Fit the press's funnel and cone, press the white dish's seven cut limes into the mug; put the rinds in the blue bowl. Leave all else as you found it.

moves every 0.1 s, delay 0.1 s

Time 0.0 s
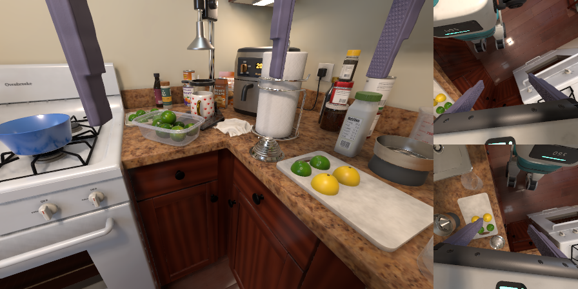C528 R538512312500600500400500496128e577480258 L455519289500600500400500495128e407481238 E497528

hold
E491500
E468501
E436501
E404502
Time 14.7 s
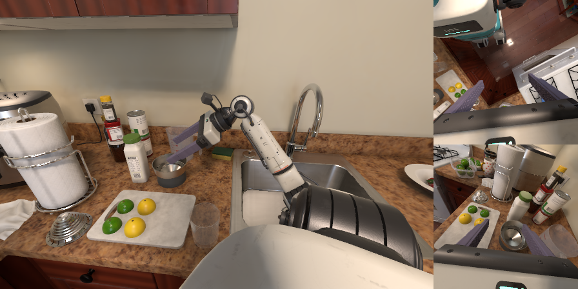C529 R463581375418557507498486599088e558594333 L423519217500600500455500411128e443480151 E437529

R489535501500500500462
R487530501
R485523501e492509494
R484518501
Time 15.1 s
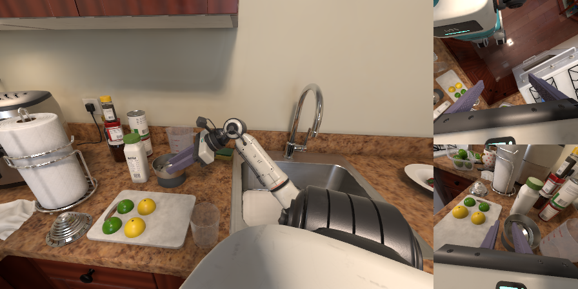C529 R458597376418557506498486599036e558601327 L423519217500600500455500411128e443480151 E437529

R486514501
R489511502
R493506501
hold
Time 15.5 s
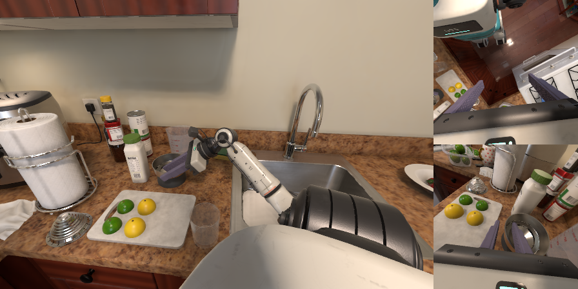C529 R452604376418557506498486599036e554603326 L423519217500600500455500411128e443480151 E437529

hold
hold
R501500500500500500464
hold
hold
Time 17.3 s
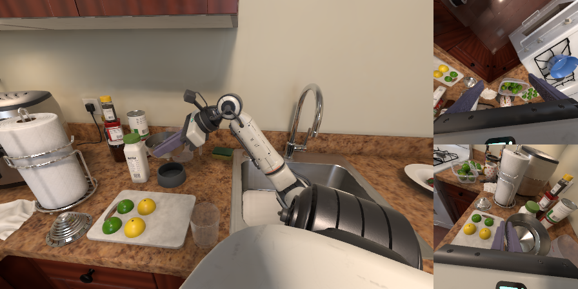C529 R454573364418557509501486599008e554592337 L397546236464591522442497418128e426493147 E437529

R480475459 L465536526509506516500
R476476460e488469520 L465536526508506517500
R475477462e485465520 L467534525508506516500
R476479466e483465518 L471531523508506514500
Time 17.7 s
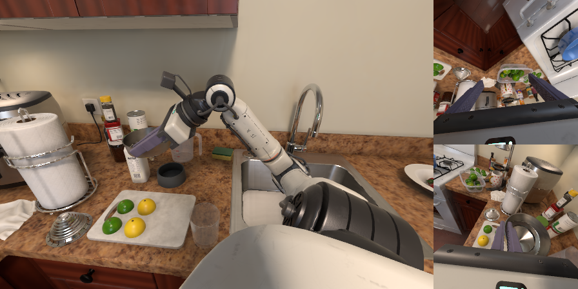C529 R446562345419557509501486599008e550580345 L381562248446576537437492423128e420498149 E437529

R477480470499500501500e470477514 L473529520507505513500e478528510
R477479471e454488509 L475526519506504512500e475535509
R475479470e445490505 L475524518506503511500
R475476467 L482517512514495501500
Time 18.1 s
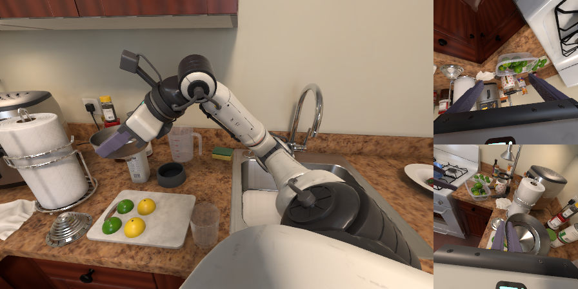C529 R436553332419557509502487599008e536568351 L370575258436560548433487427128e411509154 E437529

R475473465 L492507505526482486500
R477471464 L497501499534473476500
R480470463e457463493 L499500499536471472500
R485473468e474459495 L500500500536472472500
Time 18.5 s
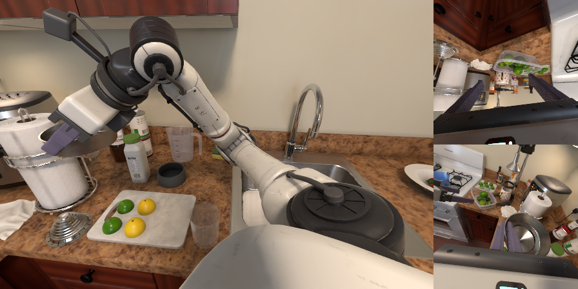C529 R425542317419557509502487599008e510560350 L366580261433553552453524415128e405522154 E437529

R491477476e484466496 L500500500536472473500e495523495
R495486485500499501500e492481497 L501500500536472472500
R498494494e498492499 L500500500536472472500
L500500500536472472500
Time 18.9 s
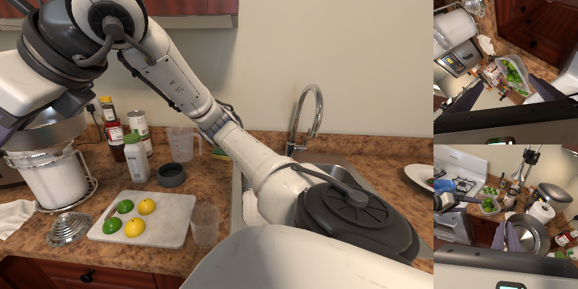C529 R420533305418557509501486599008e501545348 L366580261433553552510576436128e403533152 E437529

L500500500536472472500e498519498
L500500500535472473500
L500500500535472473500
R500501500 L500500500536472472500
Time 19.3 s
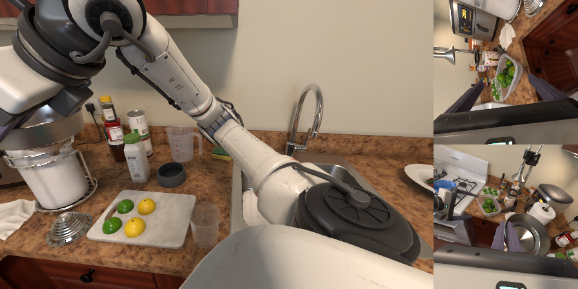C529 R420532305418557509501486599008e502545348 L365580261433553552560580497128e402542151 E437529

L499499500536472472500e500519499
L500500500536472473500
L500500500535472473500
L496497500524478477500
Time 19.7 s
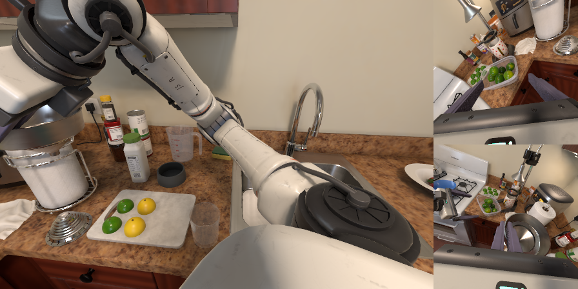C529 R420532305418557509501486599008e501545348 L365579261433553553573533560128e402551151 E437529

L491493501507488484500
L485487501496494487500
L480482500491496486500
L481480500491497487500
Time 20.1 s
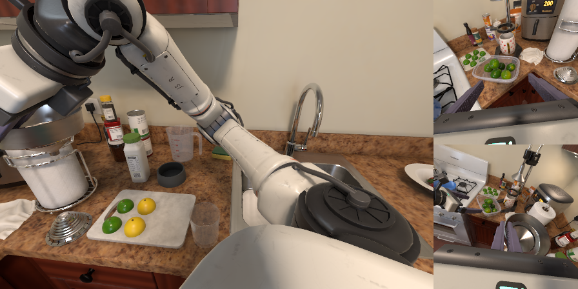C529 R420532305418557509501486599008e501545348 L361576261437562547561501579128e401551156 E437529

L484482500493497489500
L490488499496498493500
L496495499
hold
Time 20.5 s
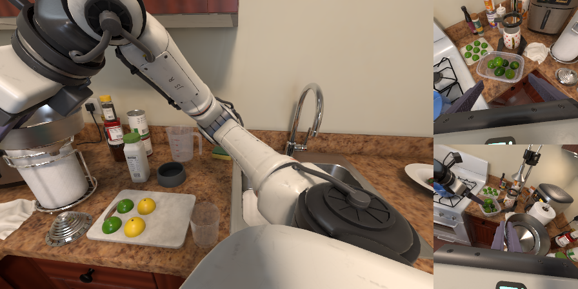C529 R420532305418557509501486599008e501545348 L355569261448577537558500582128e400543166 E437529

hold
hold
E509500
E531500
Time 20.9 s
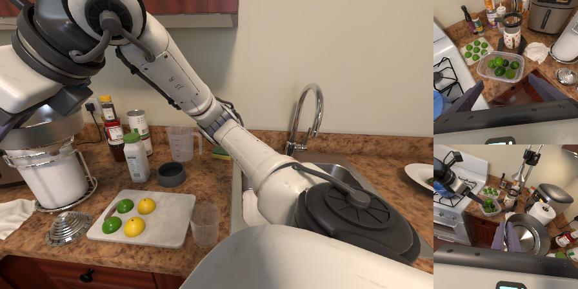C529 R420532305418557509501486599008e502545348 L354569261448577537558500582128e400543166 E437529

E563500
E596500
E622500
E638500
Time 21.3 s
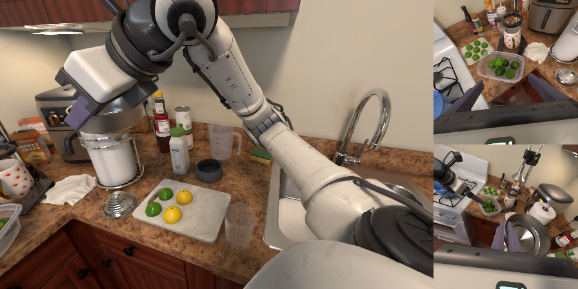C529 R446532325424557532529486595008e536545343 L371569301460577551579500562128e387543197 E454529

E641500
E632500
E610500
E578500
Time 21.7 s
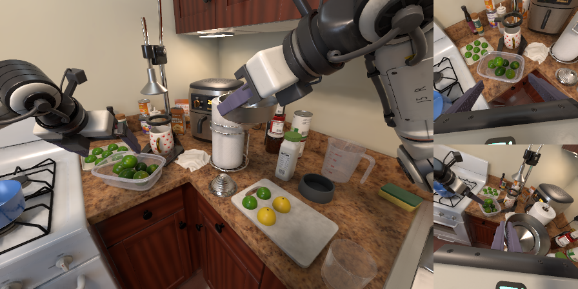C529 R512532338455557569578486562008e596545302 L436569361496577564600500507128e391543266 E488529

hold
hold
hold
hold
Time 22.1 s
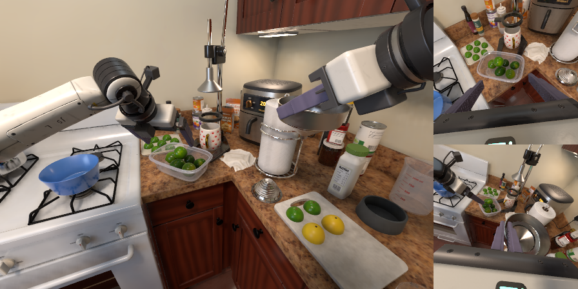C529 R534532333470557577588486545008e610545281 L464569371509577564599500486128e401543287 E500529

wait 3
B500500502
B501500510
B503500523
B506500536
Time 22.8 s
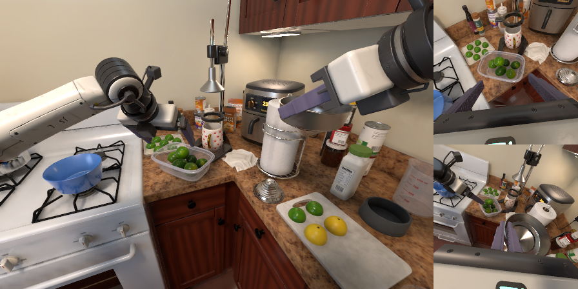C529 R535532333470557577589487544008e609545282 L465569371509577564599500486128e400543287 E500529

R498500501 L498501500 B508500548
B509501558
L498500500 B509501565
B510501570
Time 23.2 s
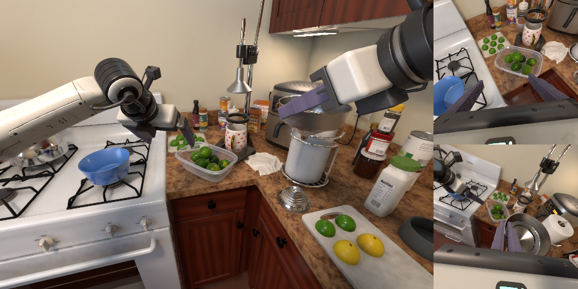C529 R534532333470557577589487544008e610545281 L465569371509577564599500486128e401543287 E500529

R499499499 B510500573
B511500574
B510501571
B510501565
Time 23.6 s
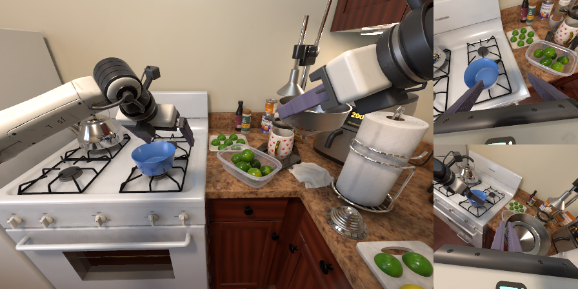C529 R534532333470557577589487544008e609544281 L464569371509576564599500486128e401543287 E500529

B508501558
B507500548
B505500537
R502499500 L502500500 B504500524
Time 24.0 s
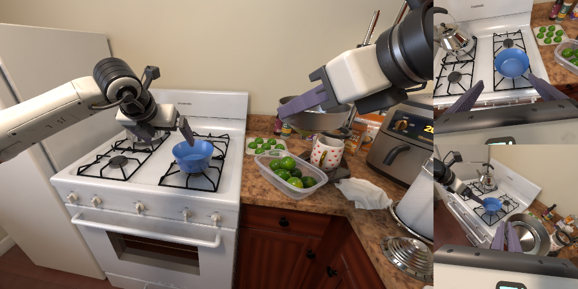C529 R534532333470557577589486544008e610544281 L465569371509576564599500486128e401543287 E500529

B502500511
R502500499 L502500500 B505500496
B514500481
B526499467
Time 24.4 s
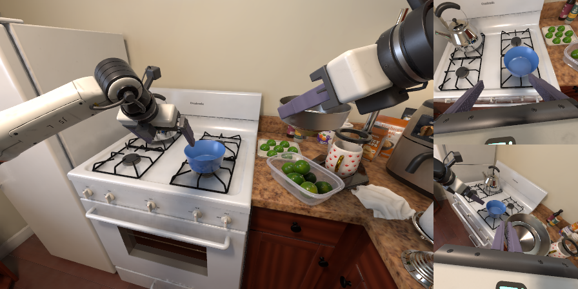C529 R534532333470557577589486544008e610545281 L465569371509576564599500486128e401543288 E500529

L501502503 B538498455
R502501503 B547498444
L502500501 B553497436
R501500500 B557497431
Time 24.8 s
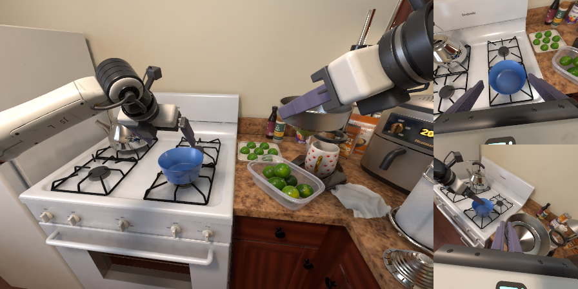C529 R535532333470557577589486544008e610545281 L465569371509576564599500486128e402543288 E500529

B559496429
R501500500 L501500501 B558496429
L501500500 B554496434
B547497442
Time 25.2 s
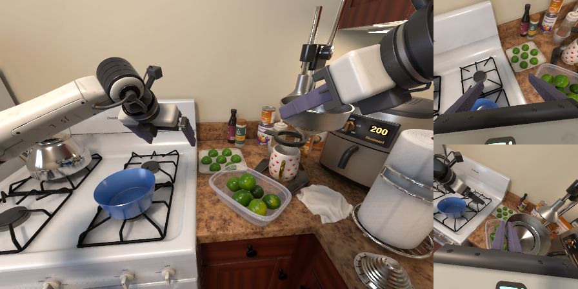C529 R535532333470557577589486544008e610545280 L466569371509577563599500486128e402542287 E500529

B539498452
R499499498 L499499498 B529499464
B517500478
L498499498 B506500492
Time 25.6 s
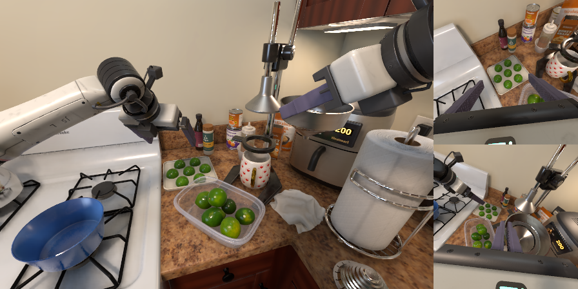C529 R535532333470557577589487544008e610545280 L466569371509577563599500486128e402542287 E500529

R498498498 L497498498
hold
L500500500
hold
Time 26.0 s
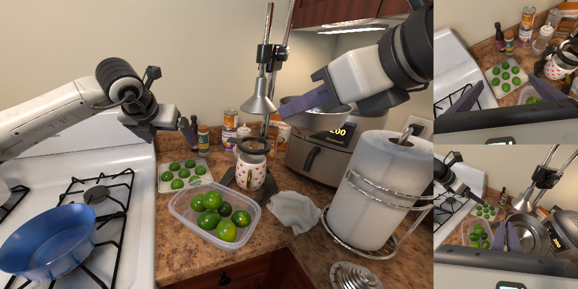C529 R535532333470557577589486544008e610545281 L465569372509576564599500486128e402543288 E500529

hold
hold
R500514507
R501529514
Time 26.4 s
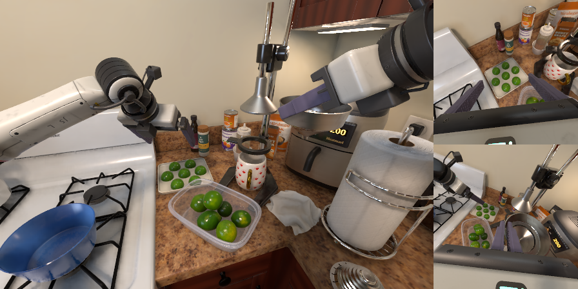C529 R535533334470557577589486544008e610545281 L465569371509577564599500486128e401543287 E500529

R503539518
R503543518
R499540522501500501500
R494532528
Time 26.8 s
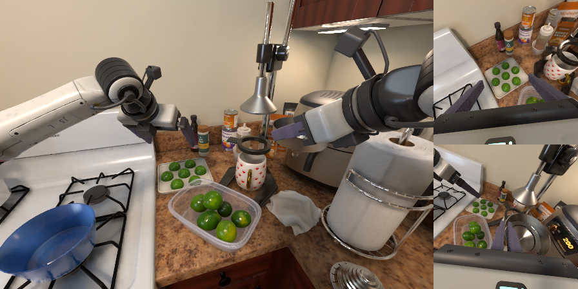C529 R535550342470557577589487544008e614555277 L465569371509577564599500486128e401543287 E500529

R487518534
R482506539
R479501540
R479499540
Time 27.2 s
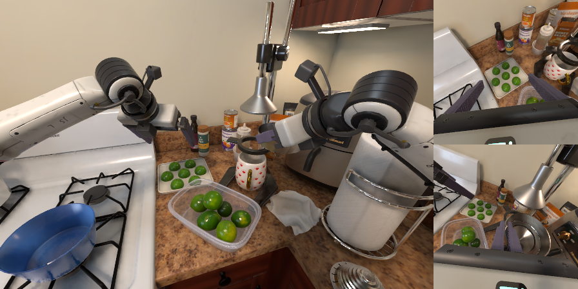C529 R529558358470556577589487544008e609561280 L465569371509577564599500486128e401543287 E500529

R479499540
R480501538
R484509531
R488517522
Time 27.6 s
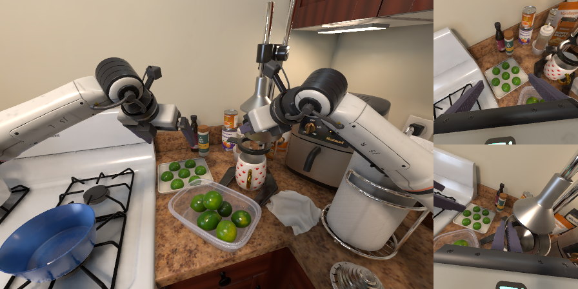C529 R521559374470557577589487544008e597560288 L465569371509577564599500486128e402543287 E500529

R494520513
R497518505
R499514501
R500512500
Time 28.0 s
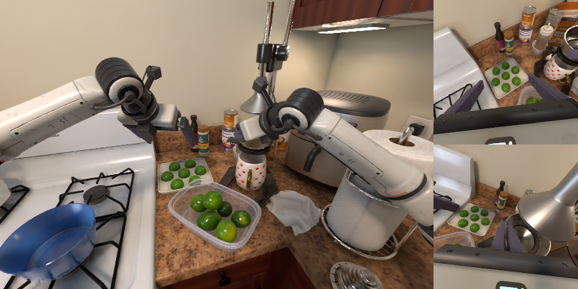C529 R518568379470556577589487544008e593564289 L465569371509577564599500486128e401543287 E500529

R500506500
hold
hold
R500500499499500500536 L500500500500500500483
hold
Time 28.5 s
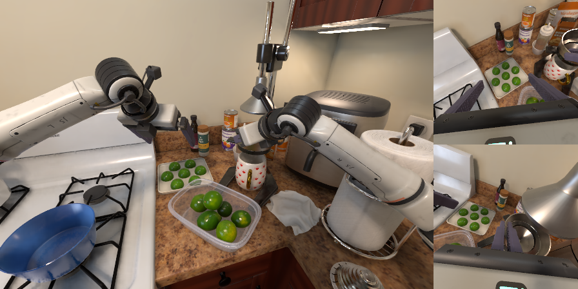C529 R518570380470556577589487544008e594566288 L465569371509577564599500486128e401543287 E500529

hold
hold
hold
hold
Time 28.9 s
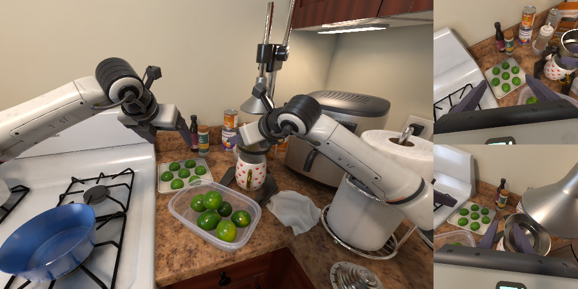C529 R518570379469556577589488545044e593566289 L465569371509577564599500486111e401543287 E500529

R502495494 L507500496502499499500
R507487483 L519501489506497498500
R513482471 L531501482509496497500
R518482462 L540501478511496497500
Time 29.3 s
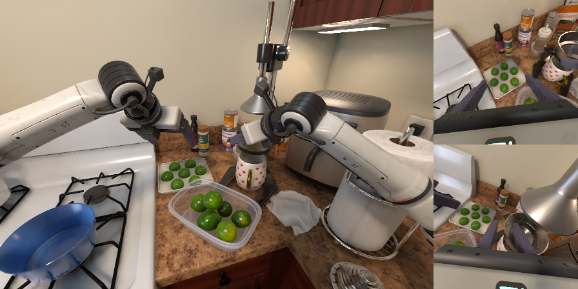C529 R520568376470557577589487544044e596565288 L469569369509574567599499488111e402543288 E500529

R521482459502500501500 L545501476512499496500
R522481462504501504500 L547501475512502495500
R521472473506502507500 L547501473510505494500
R519459491509503509500 L547501472509509494500
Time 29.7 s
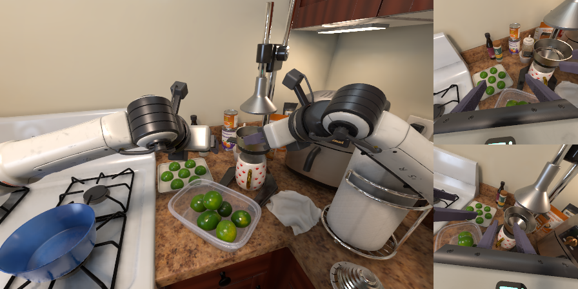C529 R529558358468551580590489543044e610564278 L490569357513558580599494488111e410548292 E500529

R516450504510503510500 L546503471507513495500
R515446510509502509500 L545505470505516495500e506509502
R515446511509502508500 L544508469504517496500e506509502
R514446512509501507500e502486501 L542511468502518496500e505512501
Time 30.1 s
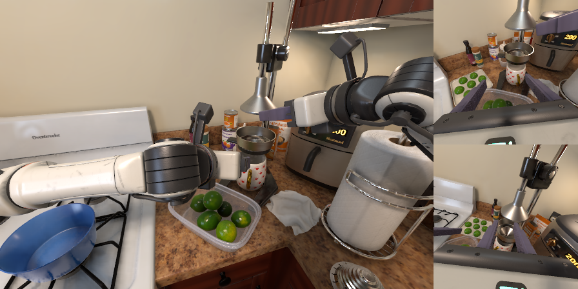C529 R536539359466537586592495539044e612561277 L508570346531549581595488471111e414552293 E500529

R514446512508501507500 L540514468501518497500
R515445512508502507500 L539515468501518498500
R514447511508501507500 L538519468500519498500
R514447511509501506500 L537521468499519498500e505513499
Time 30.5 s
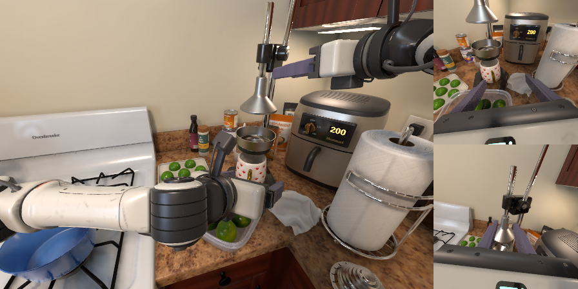C529 R542514364464522591593501536044e612554278 L527576332554545571583486446111e417557294 E500529

R514446511509502506500 L536522467500518499500e507512500
R514446511509502507500 L536524467500518500500e510512501
R514446511510502507500 L535527467499519500500e511513500
R514446512510502507500 L535529467499519500500e513513500
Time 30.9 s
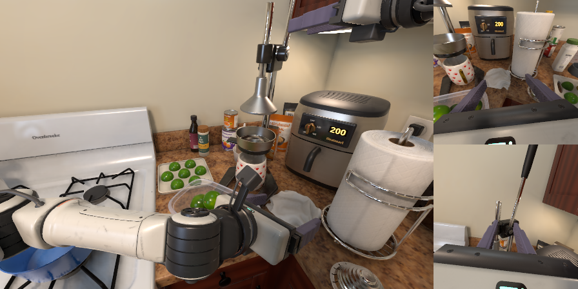C529 R548491369465507593594505535044e609547282 L543586317572545553565485425111e421563294 E500529

R513445513511502507500 L534529468499518500500e516512500
R511446515512502508500 L533530468500517501500e519509501
R508449521514502509500 L528529471500515501500e519506501
R503455528515503509500 L522524477500512501500
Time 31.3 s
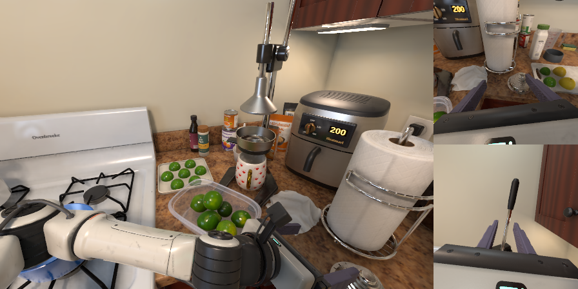C529 R554467375467488594594510534044e603540285 L558599303583545531542484411111e428569294 E500529

R497465533512503507500 L514515485500508501500
R492477536507502504500 L506507494
R489485536 L501501499
R489488536
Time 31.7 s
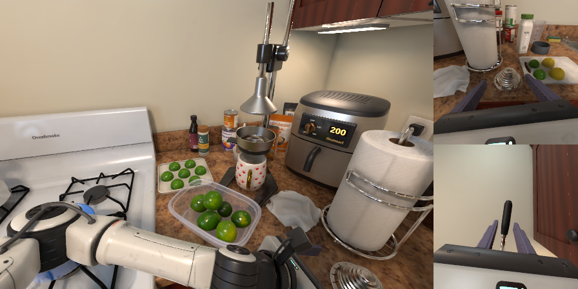C529 R553451388472470591593514533044e591534291 L565607296586546521531485406111e433570294 E500529

R489489534
R491491528
R494495519
hold
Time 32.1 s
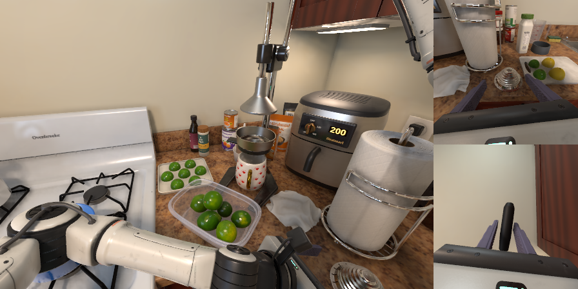C529 R549446403472469591593514533044e579522292 L565607296586546521531485406111e433570294 E500529

R500500502
hold
hold
L512508503
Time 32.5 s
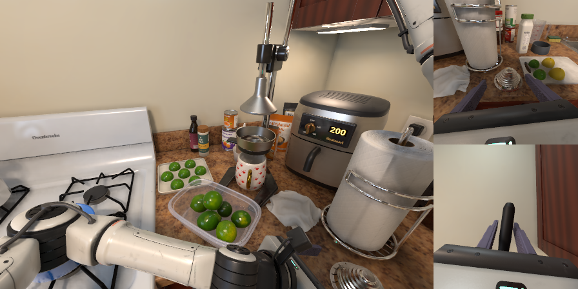C529 R549445405473469591593514533044e576520292 L565606296586547521531485406111e433570294 E500529

L524517505
R501501501 L528519505e526509498
L525517505
L521515505
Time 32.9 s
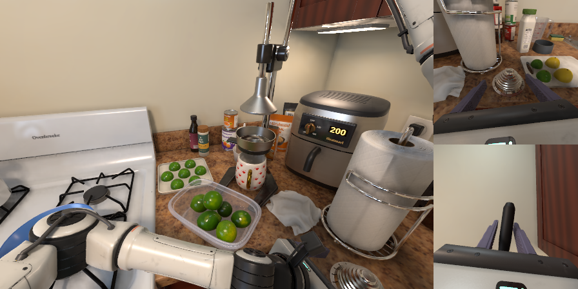C529 R548445405473469591593514533044e576520292 L574613298586547521531485406111e443574293 E500529

L517512504
L509506502
L503503500499500500500
hold
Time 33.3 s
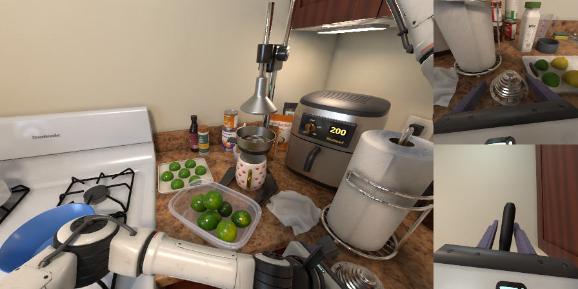C529 R548445405473469591593514533044e576520292 L580616299586546521531486406111e448576292 E500529

hold
L501503500499501500460
L501503500499501500460
L501503500498501500460
L501502499498501499460
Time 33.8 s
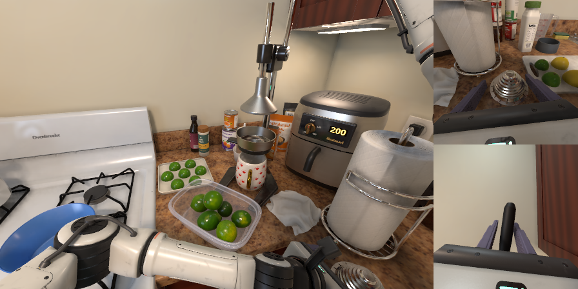C529 R548445405473469591593514533044e576520292 L580617300586546522532486406103e448576292 E500529

L500502500499500500490
L500502500499500500490
L500499500499500500490
L498486500
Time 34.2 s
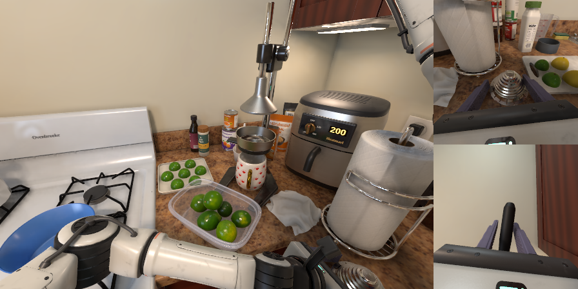C529 R548445405473469591593514533044e576520292 L580616299586546521531485406095e448576292 E500529

L495470501e495477509
L486459504500498500500e486470511
L476456507500496500500e478472509
L466460511500494500500e470477506
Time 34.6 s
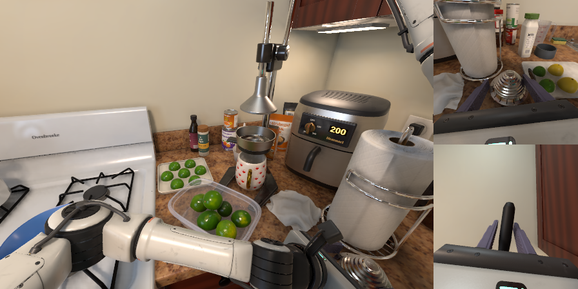C529 R548445405473469591593514533044e575519292 L577605300586546522533485407095e445568295 E500529

L460466515500492500500e465481503
L456472519500491500500e461484500
L454476521500490500500e461486497
L454478523500489499500e462489494
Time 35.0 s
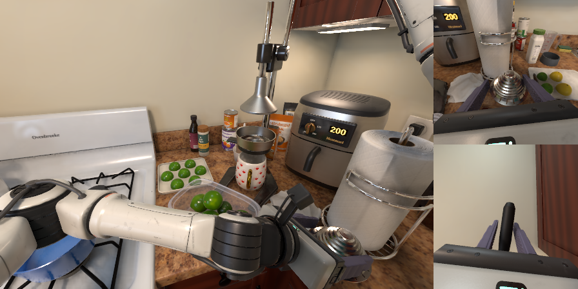C529 R548445405473469591593514533044e576519292 L558589307582547533544485412095e426558296 E500529

L454479525500489500500e464489492
L455478528500488500500e466486491
L457477530500486500500e470485491
L459475533500485500500e478483492
